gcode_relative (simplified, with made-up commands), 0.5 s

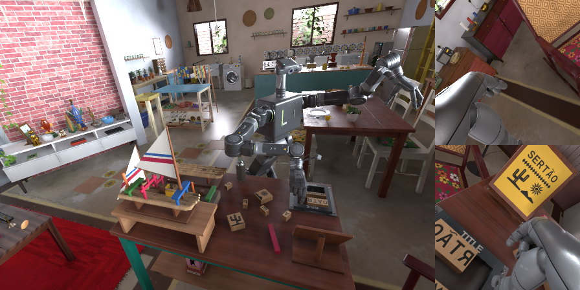R 447 -372 1007, 2 0 -100, 73 -68 1, 35, tips 14 12 124, 15 81 125, 6 43 73, -10 42 63, -22 40 57. L 568 208 1343, 0 0 -100, -100 0 0, 96, tips 15 12 123, 21 -106 124, 4 -106 125, -13 -107 122, -28 -104 102. Base. Camera 891 -1081 1710, -76 47 -45, 56 82 -10

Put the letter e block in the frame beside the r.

T1 G91 G1 X-61.6 Y-111.6 Z-5.4 A-0.8 B-0.3 C27.9 S35.0
T1 M100 (ring) 0.1 -2.1 2.3
T1 M100 (little) -0.5 0.1 1.4
T2 G91 G1 X-0.8 Y-1.3 Z0.5
